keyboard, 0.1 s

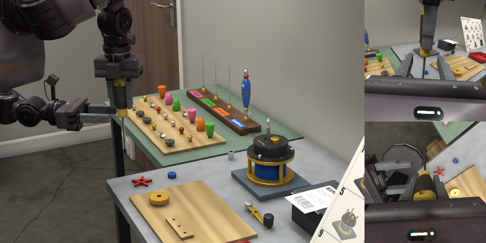R -170 503 1431, 0 100 0, 98 0 -21, 33. L -207 533 1440, 98 -1 -20, -20 0 -98, 49. Base. Camera 693, -1 36 93, 100 4 0

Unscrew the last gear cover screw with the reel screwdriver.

R> x33 L> d12 s3
